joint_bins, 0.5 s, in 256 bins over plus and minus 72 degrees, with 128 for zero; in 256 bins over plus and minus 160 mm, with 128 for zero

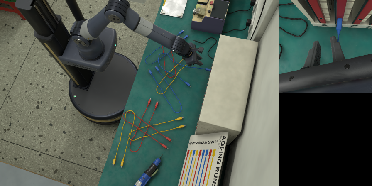R joints -1 48 73 20 27 -33, 703 49 854, 54 17 -82, 32 -95 2, 24. Torso joints 418. Base. Camera 754 -693 2248, -21 32 -92, 95 30 -11

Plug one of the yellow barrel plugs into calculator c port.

132 130 130 162 147 58 55 128 128 128 128
